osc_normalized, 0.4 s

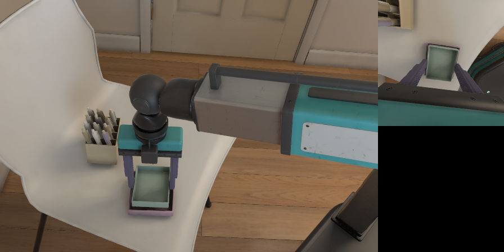R 308 -561 517, 1 5 -100, -70 71 3, 83. Camera 632 -203 1252, -52 -43 -74, -71 70 9

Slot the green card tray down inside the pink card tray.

[0.001, 0.006, -0.059, -0.001, -0.006, 0.002, -0.28]
